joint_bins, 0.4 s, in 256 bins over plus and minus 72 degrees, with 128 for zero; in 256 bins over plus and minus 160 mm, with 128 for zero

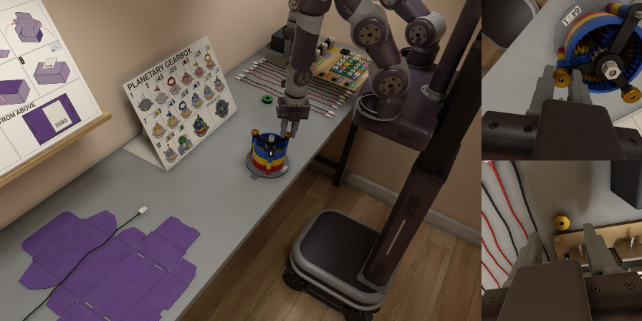R joints 10 60 23 47 0 51 -11, 580 -285 62, -1 0 -100, 1 -100 0, 56. L joints 24 35 0 145 -158 1 -99, 285 289 113, 0 1 -100, 80 60 1, 22. Torso joints 794. Base. Camera -123 1292 948, 37 -64 -67, -83 -55 7

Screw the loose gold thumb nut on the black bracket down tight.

128 128 128 128 128 128 128 151 128 119 144 120 158 127 166 94 128 128 128 128
